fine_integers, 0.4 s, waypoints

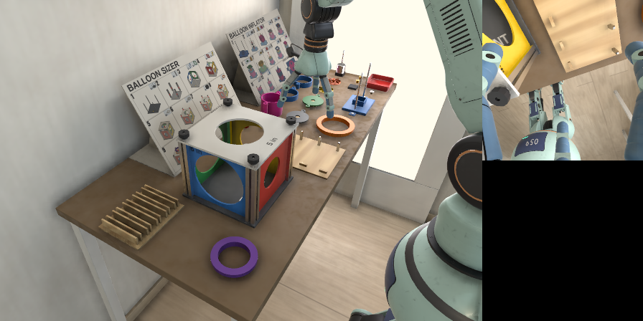R 397 -299 221, 1 1 -100, -80 -60 -1, 142, tips 0 -78 147, 70 40 147, -70 41 147. Base. Camera 101 562 690, 41 -68 -60, -86 -51 0
39714,-29917,22150,-28013,14045,-34,14210,0,-7830,14748,7002,4005,14657,-7030,4063,14682,0,0,0

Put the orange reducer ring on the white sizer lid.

38022,-45558,17951,-28064,14058,-71,14210,0,-8164,14698,7066,4025,14641,-7085,4107,14675,2,-18,-3
